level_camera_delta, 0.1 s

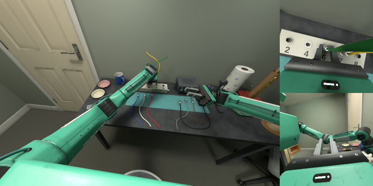R 248 344 364, -96 -28 -5, -3 -7 100, 22. L 83 536 679, 3 87 50, 100 -1 -5, 25. Camera 597, 0 70 72, 100 0 0

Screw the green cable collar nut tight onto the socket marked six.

R500500500 L502501499500453500500
